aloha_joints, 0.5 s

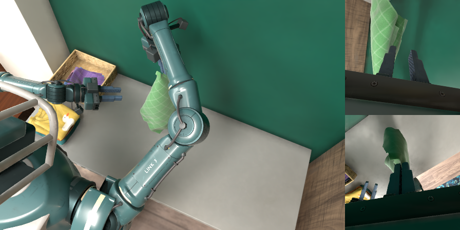R joints 126 25 -103 70 -68 110 60, 507 -188 1192, 1 -17 -99, -31 -94 16, 2. L joints 69 43 -79 128 27 -36 52, 447 -29 1030, 55 -78 -30, 82 58 0, 25. Torso joints 371. Base. Camera -15 -396 1911, 46 15 -88, 39 -92 5
[1.209, 0.754, -1.385, 2.236, 0.471, -0.634, 0.904, 0.23, 2.202, 0.437, -1.797, 1.214, -1.194, 1.925, 1.053, 0.02, 0.371, 0.000, 0.000, 0.000]

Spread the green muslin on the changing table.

[1.210, 0.755, -1.385, 2.237, 0.472, -0.635, 0.904, 0.23, 2.234, 0.330, -1.941, 1.099, -1.125, 1.972, 0.976, 0.00, 0.371, 0.000, 0.000, 0.000]
